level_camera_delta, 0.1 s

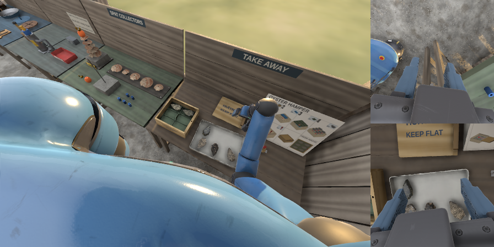R 328 611 358, 5 93 36, 93 9 -36, 94. L -575 744 355, 0 100 4, -16 -4 99, 45. Base. Camera 878, 0 89 46, 100 0 0

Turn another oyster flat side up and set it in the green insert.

R482529483494500501500 L500500500 B500500500
